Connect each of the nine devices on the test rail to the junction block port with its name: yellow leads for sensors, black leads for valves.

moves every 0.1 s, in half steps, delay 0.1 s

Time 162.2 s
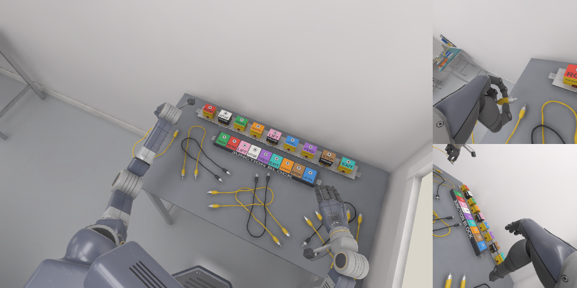C561 R584749323515585550479453586096t515488623i521606624m504606625r487607622l472604602e557766222 L445776433501600500546500411003t518466606i524443609m506455562r490457556l478458550e416742343

L546490495492532518500e522474515
L548490492495532520500
L548492492495532520500
L548494492495530520500
L548492492497530519500
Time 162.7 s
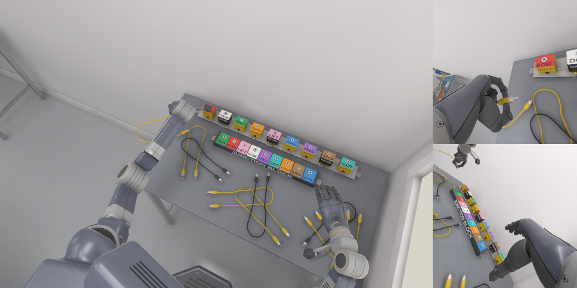C561 R584749323515585550479453586096t515488623i521606624m504606625r487607622l472604602e557766222 L456774432483598497519500402003t519467607i524443609m506455562r490457556l478458550e423737345

L547492490499532521500
L547492490499532521500
L547492490501532520500
L547492490501532520500
L547494490503532520500
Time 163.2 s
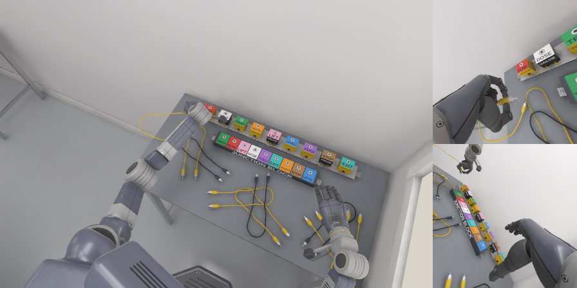C561 R584750323515585550479453586096t515488623i521606624m504606625r487607622l472604602e557766222 L469772430463593504489500401003t519467607i524443609m506455562r490457556l478458550e431734345

L547494490505532519500
L547494488507532521500
L545492489507532521500
L544494487507532519500
L542494487509532518500
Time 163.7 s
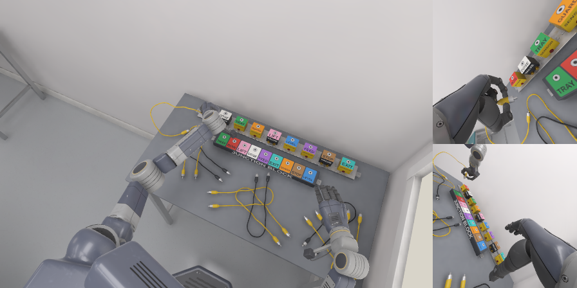C561 R584750323515585550479453586096t515488623i521606624m504606625r487607622l472604602e557766222 L482770428449583523459500409003t519467607i524443609m506455562r490457556l478458550e435734344

L545494489511532518500e508498498
L543494489513532517500
L540496488512532516500
L536502489514530515500
L527516491516532515500
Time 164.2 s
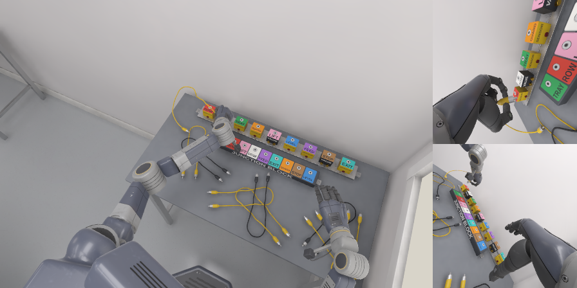C561 R584750323515585550479453586096t515488623i521606624m504606625r487607622l472604602e557766222 L494769426447570548433500426003t519467607i524443609m506455562r490457556l478458550e436736343

L515530492516532513500
L505540495516532513500
L503544495517532512500
L502542493517530510500
L500538494515526509500
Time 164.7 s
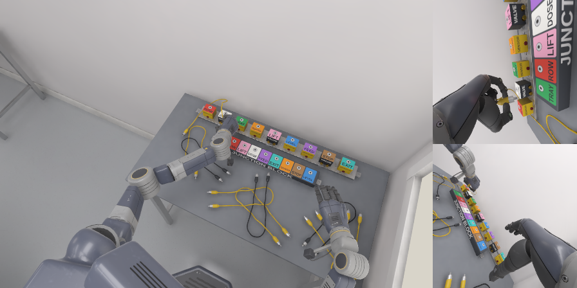C561 R584750323515585550479453586096t515488623i521606624m504606625r487607622l472604602e557766222 L499778426457554573414500449003t519467607i524443609m506455562r490457556l478458550e427744341

L499524496510518506500
L500512498504508501500
L500502498502504500500
hold
hold
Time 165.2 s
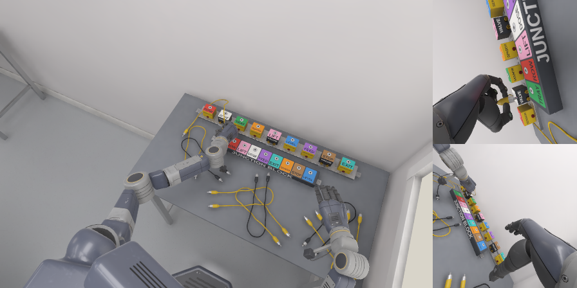C561 R584750323515585550479453586096t515488623i521606624m504606625r487607622l472604602e557766222 L499783425465547581408499460003t519467607i524443609m506455562r490457556l478458550e424747339

L498500499
hold
hold
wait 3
Lt503491495i497511493
Lt503492496
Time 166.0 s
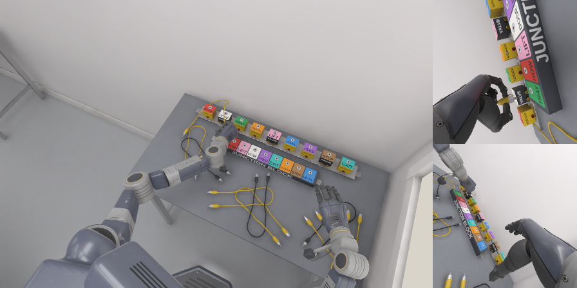C561 R584750323515585550479453586096t515488623i521606624m504606625r487607622l472604602e557766222 L500783425465547581408499460003t519467606i522443609m506455562r490457556l478458550e424747339

Lt502492496i498510494
Lt500492496i501509495
hold
Lt500493496
hold
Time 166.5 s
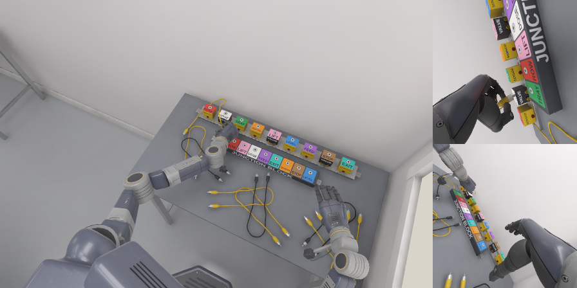C561 R584750323515585550479453586096t515488623i521606624m504606625r487607622l472604602e557766222 L500783426465547581408500460003t521467606i518443609m506455562r490457556l478458550e424747339

hold
hold
L500508498500500508500
L500520500498500517500t499493497
L502534501495500522500e534484506
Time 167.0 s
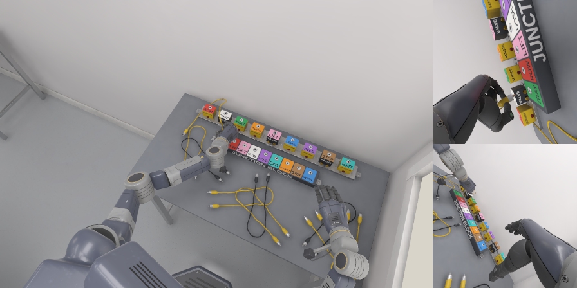C561 R584750323515585550479453586096t515488623i521606624m504606625r487607622l472604602e557766222 L500785426462546580409493460003t521467606i518443609m506455562r490457556l478458550e426746340

L500540502496500524500e540484504
L500534500498500515500t499492496i502510495
L498526499t499493496i502509495
L495516497
L495510497t500493497
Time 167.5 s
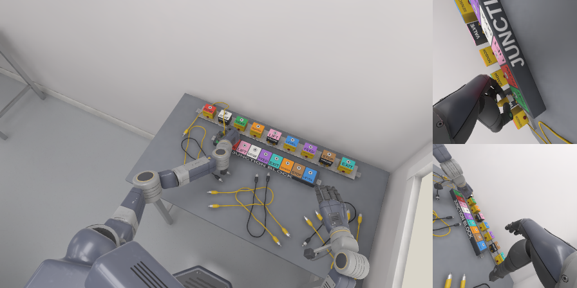C561 R584750323515585550479453586096t515488623i521606624m504606625r487607622l472604602e557766222 L500794426457543579410482460003t519467606i519442609m506455562r490457556l478458550e432745339

Li502510494
L496508499498500500500t501491496i502512493
Lt501489495i502513492
Lt501488494i503514491
Lt502486493i502516490
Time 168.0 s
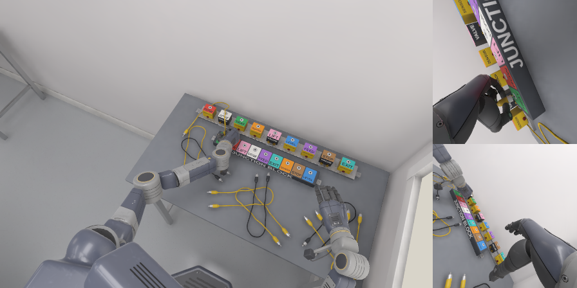C561 R584750323515585550480453586096t515488623i521606624m504606625r487607622l472604602e557766222 L501794426457543580410482461003t518466606i522443609m506455562r490457556l478458550e433745339

Lt502485492i500518488
Li502517489
hold
hold
L491506498t503483491i504519487l500500501
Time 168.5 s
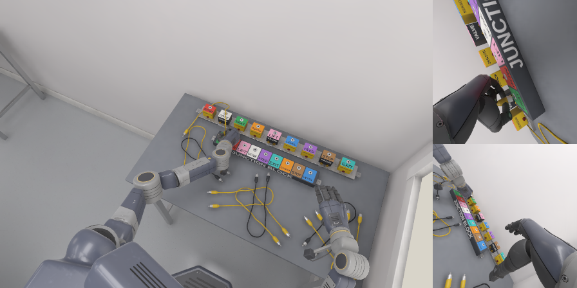C561 R584750323515585550479453586096t515488623i521606624m504606625r487607622l472604602e557766222 L500794426457543579410482461003t518466606i519443608m506455562r490457556l478458550e433745339

L489510497t504478486i505524482
L486516495t504477486
L484520496
L483526496
L483530498
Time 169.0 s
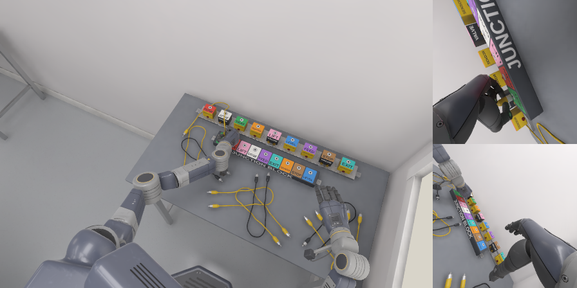C561 R584750323515585550479453586096t515488623i521606624m504606625r487607622l472604602e557766222 L500795426458543580410483461002t519465605i518442608m506455562r490457556l478458551e432746339

L483530496t502478486
L484524496
L484526496
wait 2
L487516497
L487508497
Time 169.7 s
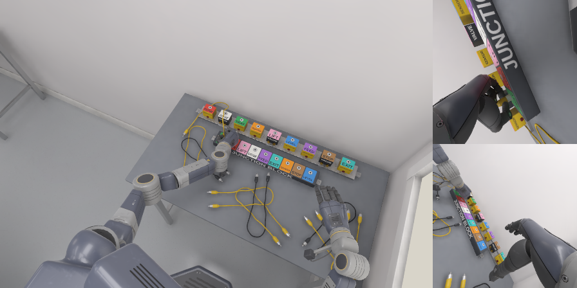C561 R584750323515585550479453586096t515488623i521606624m504606625r487607622l472604602e557766222 L500796426458543580409483461002t519465605i518442608m506455562r490457556l478458551e432746339

L489500499
L492494500
L492492500
hold
hold
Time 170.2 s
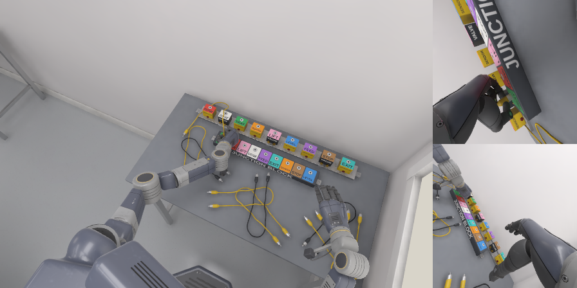C561 R584750323515585550479453586096t515488623i521606624m504606625r487607622l472604602e557766222 L500796426457543579410482461002t521465605i518442608m506455562r490457556l478458551e432746339

Lt500488493i503514492
Lt499500500i500501500
Lt500501500i500499500
Lt500503500i500499500
Lt500504501i500498499
Lt499507502i500495499m500501503r500501502l500501501
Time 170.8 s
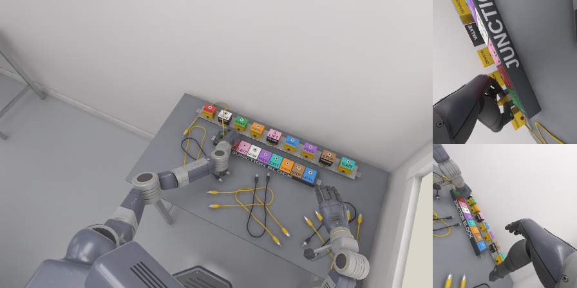C561 R584750323515585550479453586096t515488623i521606624m504606625r487607622l472604602e557766222 L499795426457543579410482461008t521469606i518438609m506455562r490457556l478458551e432746339

Lt498503500i500495498m500502507r500503503l501503503
Lt497501500m500502507r500501505l501501503
Li500499500m500501507r500501503l501501505
Li500501500m500500502r500499504
L498498499m500500503r500500504l500500503
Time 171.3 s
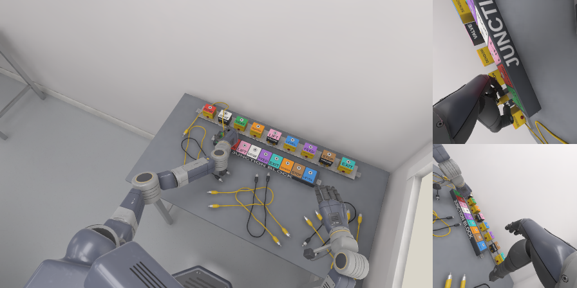C561 R584750323515585550479453586096t515488623i521606624m504606625r487607622l472604602e557766222 L499795426457543579410482461011t518471607i518434607m506457571r490459562l478460557e431746339

L499496496m500500504l500500502
L502486491r500500502
L504472484m500499503
L510458475m500499500r500501501l501501501
L518450465
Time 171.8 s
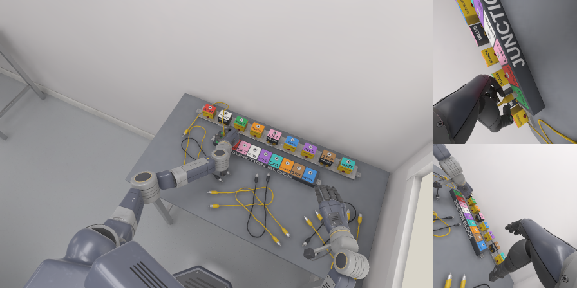C561 R584750323515585550479453586096t515488623i521606624m504606625r487607622l472604602e557766222 L500789422457543579410482461011t518471607i518435607m506456575r490459565l478460559e430745340

L522442455r500501501
L526434448e504484509
L521430445e503480512
L509430446495498497500
L482438453487496489500
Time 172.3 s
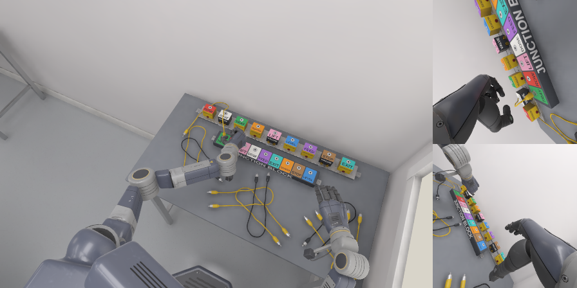C561 R584750323515585550479453586096t515488623i521606624m504606625r487607622l472604602e557766222 L506772409457545578410482461011t518471607i518435607m506456574r490460566l479461559e429742342

L447454460481496482500
L422464468476496479500
L412470470471494476500
L412472470471494474500
L412472468471496474500e422516476
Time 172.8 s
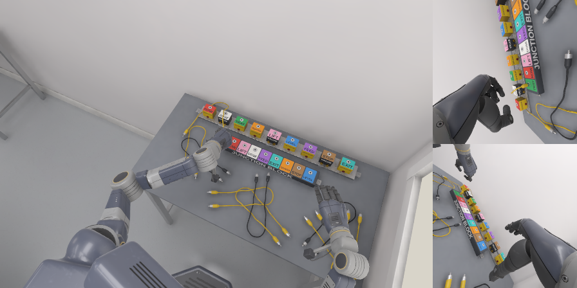C561 R584749323515585550479453586096t515488623i521606624m504606625r487607622l472604602e557766222 L488762399466569564409492460011t518471607i518435607m506456574r490460566l479461559e409747339

L410472469471498476500
L410474471471498474500
L410474471471498474500
L410472471471498474500
L413474472471500476500
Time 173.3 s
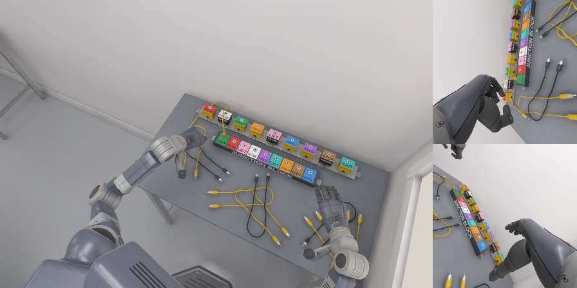C561 R584749323515585550479453586096t515488623i521606624m504606625r487607622l472604602e557766222 L464755390485589542408503460011t518471607i518435607m506456574r490460566l479461559e391752329

L419476475474502478500
L439482480479502483500
L464490488487500489500
L482496494493498496500
hold
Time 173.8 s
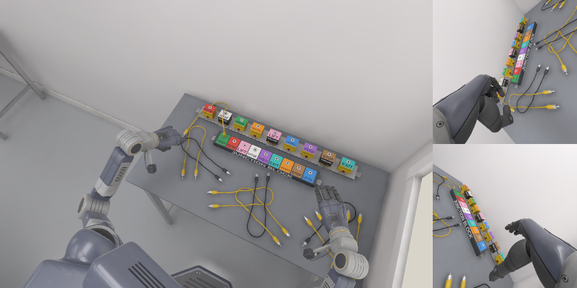C561 R584749323515585550479453586096t515488623i521606624m504606625r487607622l472604602e557766222 L451752385497596528409509460011t518471607i518435607m506456574r490460566l479461559e384754323

hold
hold
B502502503
B508509510
B515518521
L494504508 B523527532
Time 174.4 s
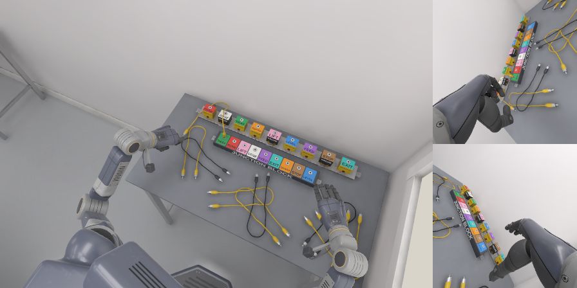C561 R580749331513585551477452585096t515488623i521606624m504606625r487607622l472604602e556766230 L445751388496596528410508457011t518471607i518435607m506456574r490460566l479461559e379754326

B529536542
B534542549
B537546553
B539549556
B538549557
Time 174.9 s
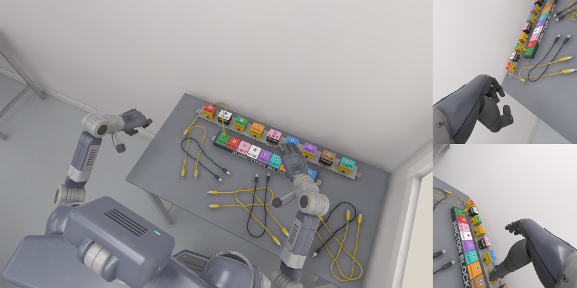C561 R545750381503585552461453579096t515488623i521606624m504606625r487607622l472604602e541766276 L401752411491596526420508441011t518471607i518435607m506456574r490460566l479461559e350754336

B537547555
B534543551
B530538544
B525531536
B519522527
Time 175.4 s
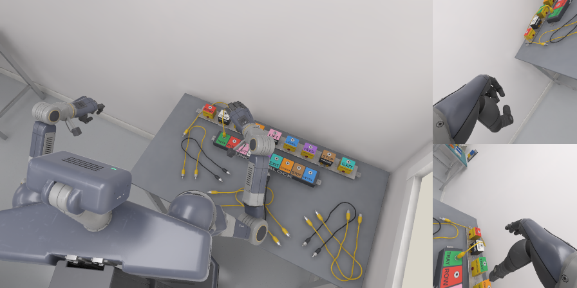C561 R505750418495585552448454571096t515488623i521606624m504606625r487607622l472604602e518766316 L359752423487596524431509428011t518471607i518435607m506456574r490460566l479461559e320754340

B511513516
hold
hold
hold
hold
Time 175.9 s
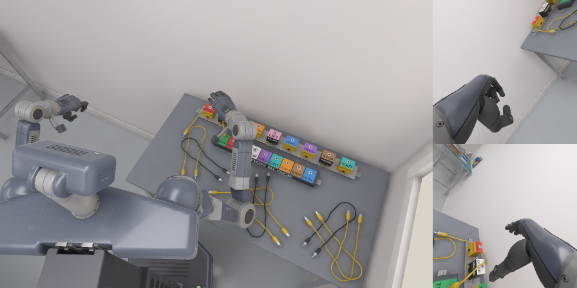C561 R497749424493585552445453569096t515488623i521606624m504606625r487607622l472604602e515766321 L350751424486596524434509425011t518471607i518435607m506456574r490460566l479461559e315754340

hold
hold
hold
hold
hold
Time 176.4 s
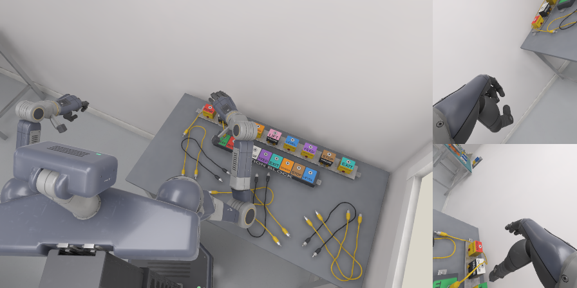C561 R496750425493585552445453569096t515488623i521606624m504606625r487607622l472604602e515766322 L349752424486596523434509425011t518471607i518435607m506456574r490460566l479461559e315754341

hold
hold
Ri499500500m500490500r500497501
Ri497500500m500466493r500476499l501488505
Ri495500500m501446471r501442481l505457504
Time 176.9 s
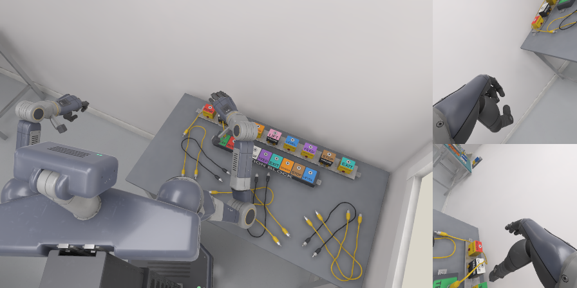C561 R496750425492585552445453569096t515488623i520606624m504599625r487604622l472604603e515766322 L350752424486596523434509425011t518471607i518435607m506456574r490460566l479461559e315754341

Ri495500500m502452457r502441455l507438480
Rm501475463r503464451l505452456
Rl503480459
Rm501498493
Rm501500495r500500497l500501492
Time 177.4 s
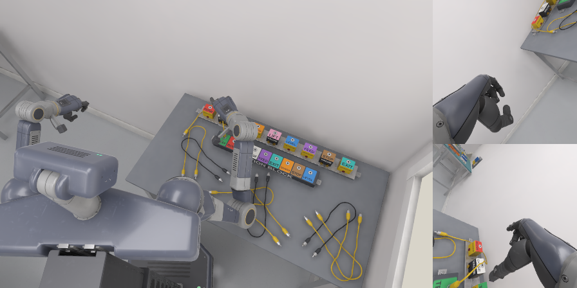C561 R496750425493585552445453569072t515488623i515605624m506543578r490539571l479538564e515766322 L350752424486596523434509425011t518471607i518435607m506456574r490460566l479461559e315754341

Rr500500498
R500500498t500505502i500489502r500501496l500501497
R496502499498498500500t500512501i500483498
R490508502494496501500i500485496
R480518509486492503500t500511499i500487487
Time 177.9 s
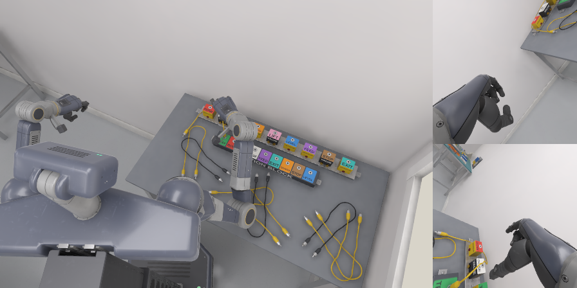C561 R495751425491586550444454569053t515498624i515588622m507544575r490540566l479539559e515765323 L350752424486596523434509425011t518471607i518435607m506456574r490460566l479461559e315754341

R467530516479486505500t500510494i501488485
R460538520473484509500t500512487i501489489
R456542523469484510500t500511484i501490495
R454544524469484508500t501511488i501491499
R454544522469484508500t501511494i501495500
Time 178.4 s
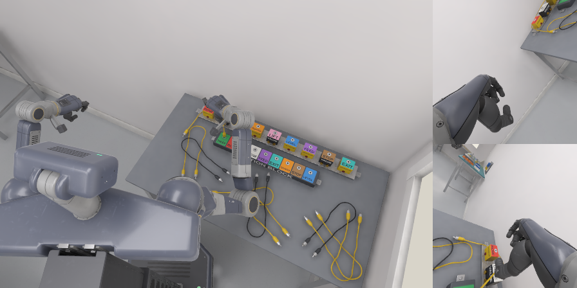C561 R484762430479595524437468571026t516516608i517570608m507544575r490540566l479539559e518759335 L350752424486596523434509425011t518471607i518435607m506456574r490460566l479461559e315754341

R454544522469486508500t501510498i500495500
R454542524469488508500t500505500i500499500
R454544524469488508500t500504499i501492497m500500498r500500498l500500499
R454546522469490508500t500499500i500498500m499500500r500501500l500499500
R456550521470492505500t501502500r500500501
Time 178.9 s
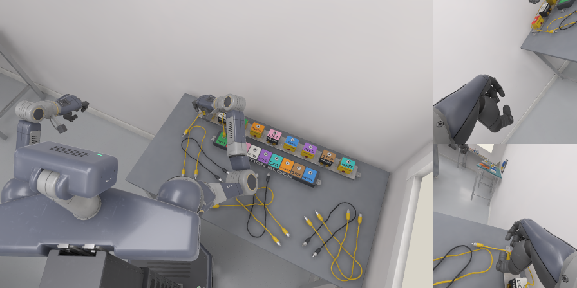C561 R471775436470595491430485570012t517526606i518563606m506544574r490540565l479539559e514752351 L350752424486596523434509425011t518471607i518435607m506456574r490460566l479461559e315754340

R460556520472492505500t500502499i500499500r500500501l500500501
R465564517475494506500t501511496i502490495m500500497r500500498l500501498e463476550
R470568514479496505500t500502500i500501500m501500500r499500500l500501500
R476564512482496502500m500500501r500500501
R480552509486498501500r500500501
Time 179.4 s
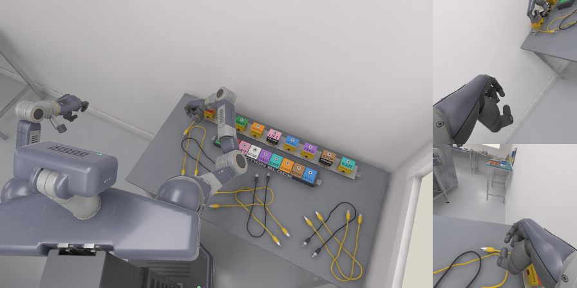C561 R462791440467589468426497568006t517532605i518561606m506544573r490540565l478539559e503746365 L349752424486596523434509425011t518471607i518435607m506456574r490460566l479461559e315754340

R489532505492500502500
R496514501498500500500
R500504498
hold
R501498496500500500500
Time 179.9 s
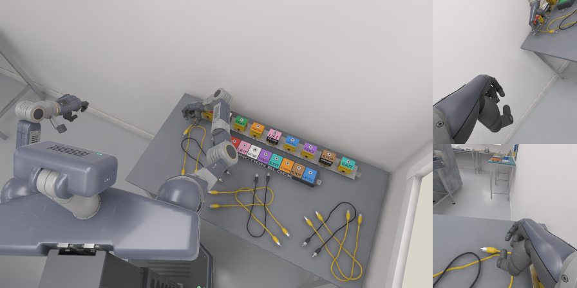C561 R459797441467587463426500567010t517529606i518565607m506544574r490540566l478540559e499744368 L349752424486596523434509425011t518471607i518435607m506456574r490460566l479461559e315754340

hold
hold
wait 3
R503498497
hold
hold
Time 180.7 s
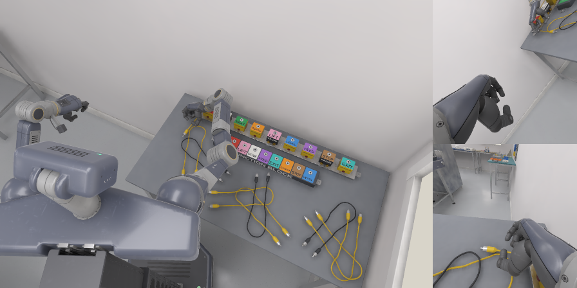C561 R459797441467587463426500567010t517529606i518565607m506544574r490540566l478540559e499744368 L349752424486596523434509425011t518471607i518435607m506456574r490460566l479461559e315754340

R495506489500494500500
R489516480500488500500
R478528468500480500500
R472538462500474500500
R480542468500480500500
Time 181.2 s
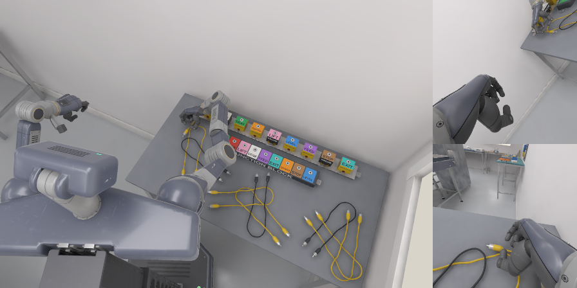C561 R455803435472587459417500556010t517529606i518565607m506544574r490540566l478540559e495745369 L349752424486596523434509425011t518471607i518435607m506456574r490460566l479461559e315754340

R489538482500490500500
R498526492
R501514498
R501508498
Rt499499501
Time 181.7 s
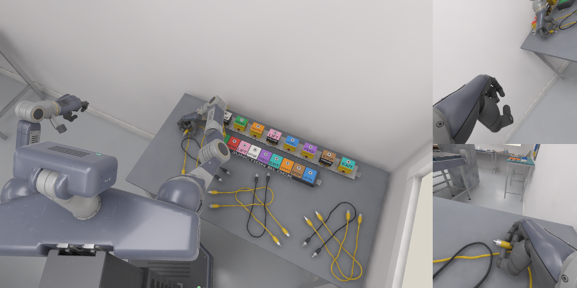C561 R454809434474587457414500552010t519529605i518565607m506544574r490540566l478540559e491745371 L349752424486596524434509425011t518471607i518435607m506456574r490460566l479461559e315754340

hold
Rt498499501
hold
Rt498502501i500497500
Rt498504501i500495500
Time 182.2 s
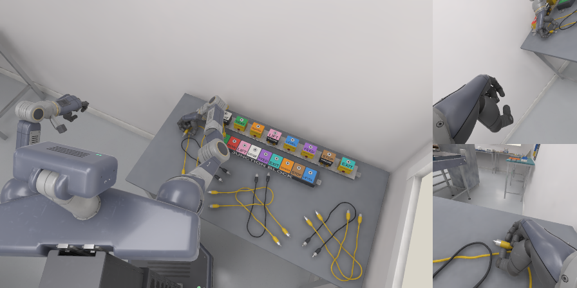C561 R454809434474587457414500552010t519529605i518564608m506544574r490540566l478540559e491744371 L349752424486596523434509425011t518471607i518435607m506456574r490460566l479461559e315754340

hold
R499504496t498499501i500495500
Ri500495500
Ri500495500
Ri500495500
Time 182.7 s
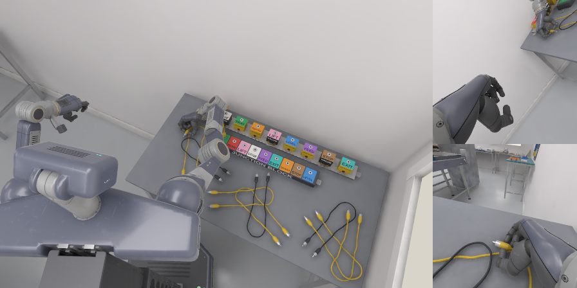C561 R454809434474587457414500552006t519529606i518557608m506543574r490540566l478540559e491744371 L349752424486596523434509425011t518471607i518435607m506456574r490460566l479461559e315754340

Ri500497500
Rt499505499i501495497m500500499r500500499l501500499
Rt499511497i502491494m500500497r500500497l501500498
Rt500515494i503487491l501500497
Rt500515493m500500497r500500497
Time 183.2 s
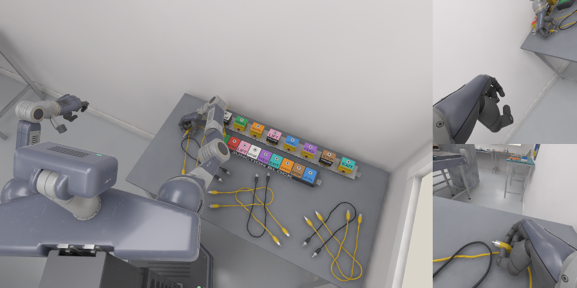C561 R455809434474587457414500552003t520532606i519556608m506544572r490540564l479540557e491744371 L350752424486596524434509425011t518471607i518435607m506456574r490460566l479461559e315754340

Ri503486491m500500497r500500497l500500498
Ri503485491m500500497r500500497l500500498
Rm500500497r500500497l500500498
Rm500500497r500500497l501501498
hold
Rt499514492i503484490m500500497r500501498l500501498
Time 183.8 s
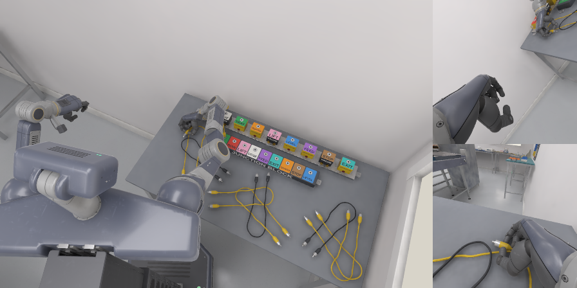C561 R455809434474587457414500552002t520533607i519556609m506544566r490540559l479540553e491744371 L350752424486596523434509425011t518471607i518435607m506456574r490460566l479461559e315754340

hold
hold
R497500497t500517491i504482489m500501498r500501499l500501499
R497492497t500521487i505478484
R500474500t501522486r499501499
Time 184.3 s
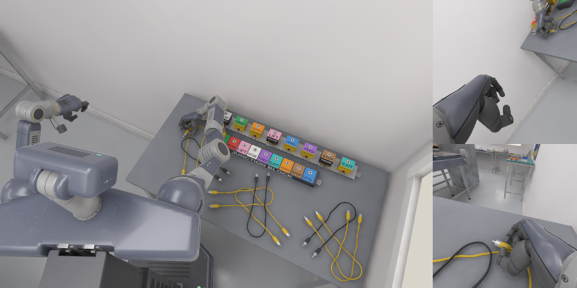C561 R454808434474587457414500552002t519533607i518556609m506544563r490541557l478542552e492745371 L349752424486596523434509425011t518471607i518435607m506456574r490460566l479461559e315754340

R507454502t501523486i505477483r499501499
R513438503505502497500
R519430503511506493500r500501499e550502477
R527424501520508489500e560504468
R533420500527510483500e559504463
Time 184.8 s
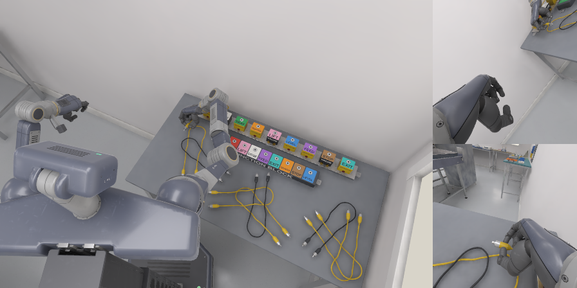C561 R459792436478591466417500555002t519533607i519556610m506545563r490543556l478542551e503746365 L349752424486596523434509425011t518471607i518435607m506456574r490460566l479461559e315754340

R534418498528510481500e553500464
R534418498528510481500e546494470
R537422499528512479500e540488478
R539430500528512479500e536486479
R550448502527510477500
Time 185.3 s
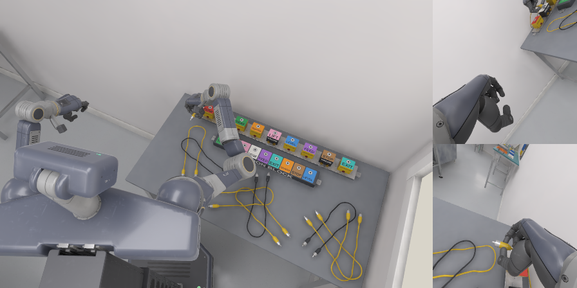C561 R470771437495600494423500564002t518533607i519556610m506545563r490543556l478542551e516744356 L349752424486596523434509425011t518471607i518435607m506456574r490460566l479461559e315754340

R558468502527510477500
R565480502527512477500
R567486504525512475500
R567488506524510473500
R567490506524510473500e521502470
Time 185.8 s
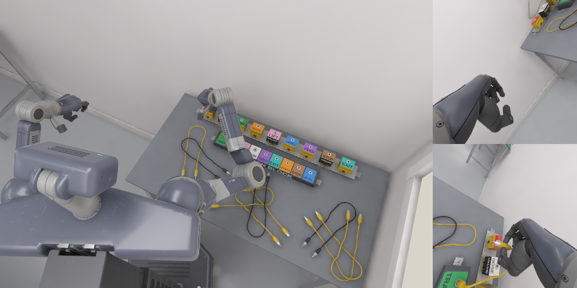C561 R489765440520596518431501572002t518533607i519556610m506545563r490543556l478542551e523745347 L350752424486596523434509425011t518471607i518435607m506456574r490460566l479461559e315754340

R567490506524512473500e519502468
R567488506524512471500
R567490506524512471500
R565492506522512472500
R564492507522510472500
